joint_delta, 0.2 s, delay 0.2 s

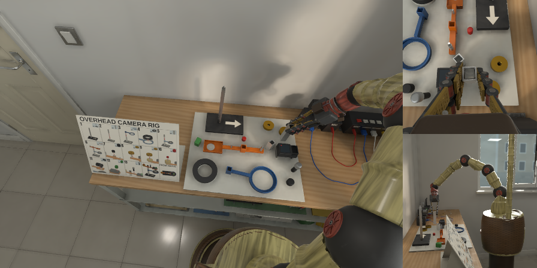R joints 11 30 26 76 31 67 -135, 639 15 980, -15 50 -85, 96 29 0, 24. Torso joints 253. Camera 44 215 1729, 48 19 -86, 36 -93 0

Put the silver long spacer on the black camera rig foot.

R447445478516507534572488
